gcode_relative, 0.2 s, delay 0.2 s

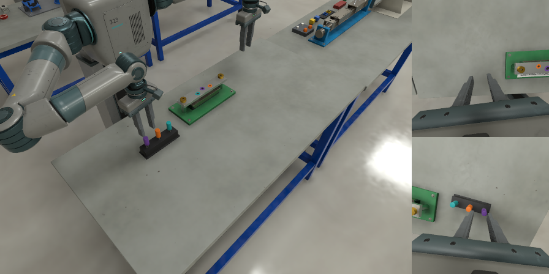R 453 -242 124, 0 1 -100, 2 -100 -1, 40. L 461 380 168, 0 0 -100, -2 -100 0, 40. Base. Camera 1040 -630 843, -41 51 -75, 78 63 0

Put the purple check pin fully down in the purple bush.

T1 G91 G1 X-0.1 Y-0.9 Z-3.1
